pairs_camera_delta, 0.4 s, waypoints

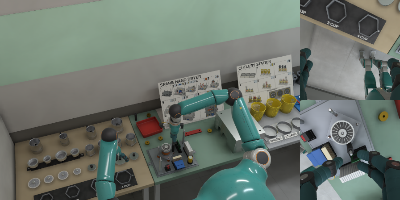R 133 218 1749, 1 69 72, 4 -72 69, 24, tips 0 -21 145, 12 20 146, -12 20 146. L -173 327 1511, 1 74 68, 78 -42 45, 126, tips 0 75 145, 12 -74 147, -12 -74 147. Base. Camera 2346, -1 -74 -68

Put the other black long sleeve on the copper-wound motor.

R: position x=+0 y=-1 z=-1 rotation rx=-0.1 ry=+0.2 rz=-0.3 grip=-1 thumb thumb_x=+0 thumb_y=+0 thumb_z=+0 index index_x=+0 index_y=+0 index_z=+0 middle middle_x=+0 middle_y=+0 middle_z=+0 | L: position x=+0 y=+0 z=+0 | base forward=+2 left=+0 turn_left=+0.0
